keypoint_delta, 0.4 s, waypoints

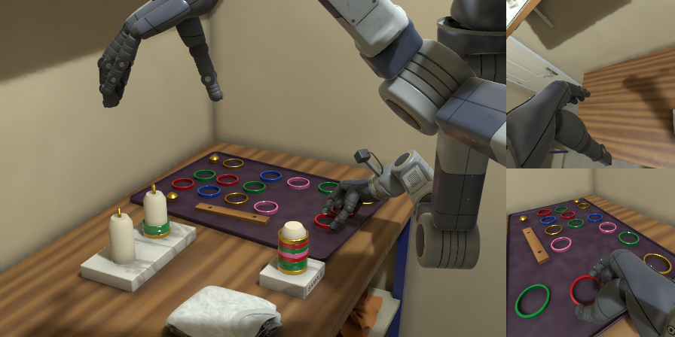R 173 690 1303, -60 79 -12, -19 0 98, 36, tips 15 11 124, 15 80 125, 6 44 65, -10 41 59, -22 41 53. L -105 213 718, 0 100 0, 100 0 1, 96, tips 15 12 123, 21 -106 124, 4 -106 125, -13 -107 122, -28 -104 102. Base. Camera 721, 0 40 92, 100 1 0

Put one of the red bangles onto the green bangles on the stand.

R382436452497500514502500485t500506499i500493499m500500500r500500500l500500500 L500500500
